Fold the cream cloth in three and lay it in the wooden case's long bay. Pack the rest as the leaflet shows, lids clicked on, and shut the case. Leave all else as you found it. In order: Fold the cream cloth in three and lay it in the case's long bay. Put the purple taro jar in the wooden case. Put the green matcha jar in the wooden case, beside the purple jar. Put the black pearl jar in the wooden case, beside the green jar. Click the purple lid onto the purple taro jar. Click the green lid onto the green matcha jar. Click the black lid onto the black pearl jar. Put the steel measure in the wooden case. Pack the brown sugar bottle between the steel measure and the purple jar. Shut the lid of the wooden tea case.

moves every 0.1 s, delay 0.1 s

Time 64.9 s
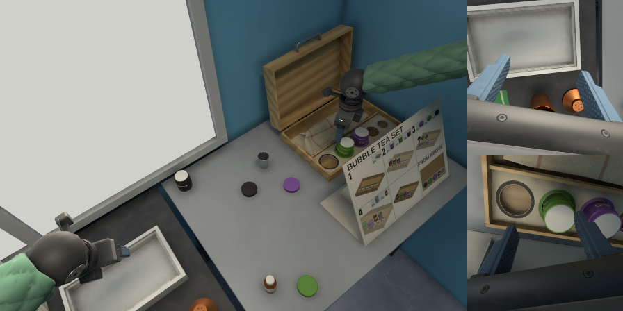C551 R572707431499600501552500585067e668587375 L409672315490594533596500529081e364573191

R451496492501500502500e462507514
R450501492501500502500e461510512
R449503491501500502500e457511512
R451503491501500502500
R451503490501500502503
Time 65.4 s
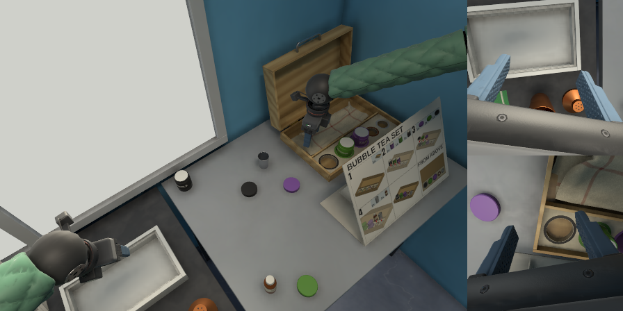C551 R544707427496600502552500585070e651589381 L409672316490594533596500529081e364573191

R451503490e455514507
R450504490501500502500e452512507
R450503492e452511505
R451503492501500502500
R450502491502500502500
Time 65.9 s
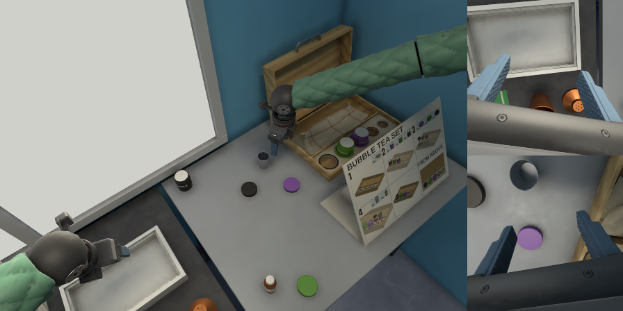C551 R516709422494600503552500585073e629594384 L409672315490594533596500529081e364573191

R452503491502500502504e450514500
R450504490e447512498
R449503491501500502505
R450503491
R450503491501500502500e447515491
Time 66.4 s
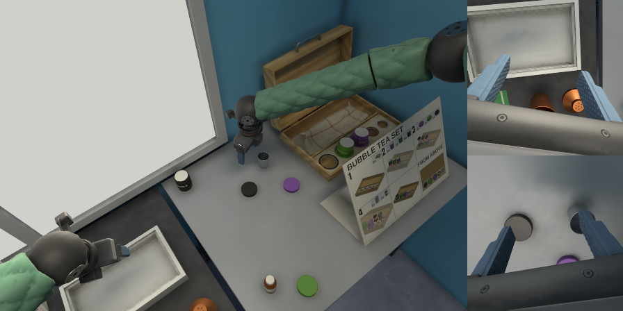C551 R489712418491599505552500585078e606599384 L409672315490594533596500529081e364573191

R451503492502500502500e448513489
R451502492502500502500e448516486
R450502491501500502503e446516483
R451502491501500502504e445515481
R451503491502500502500e443515478
